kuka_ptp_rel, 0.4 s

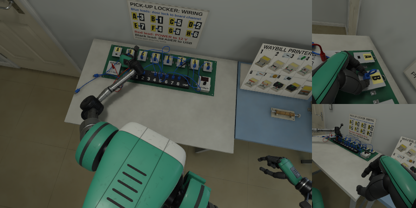R joints 113 112 -94 95 146 -88 -46, 330 -449 222, -12 55 -83, 75 59 28, 12, tips 15 28 124, 15 66 126, 6 44 74, -10 40 66, -21 39 60. L joints 42 43 -33 89 -6 -93 145, 621 449 47, 69 24 -68, 34 -94 2, 2, tips 13 -35 124, 16 -59 126, 7 -45 63, -10 -43 56, -22 -42 51. Torso joints 207. Base. Camera 107 -33 1061, 28 15 -95, 48 -88 0

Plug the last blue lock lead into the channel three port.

R: PTP_REL {A1 -0.04, A2 -0.28, A3 0.01, A4 0.14, A5 -0.11, A6 0.30, A7 0.28}
R: GRIP(11.7)
L: PTP_REL {A1 0.92, A2 0.12, A3 0.66, A4 0.36, A5 0.52, A6 -0.80, A7 -1.41}
L: GRIP(0.0)
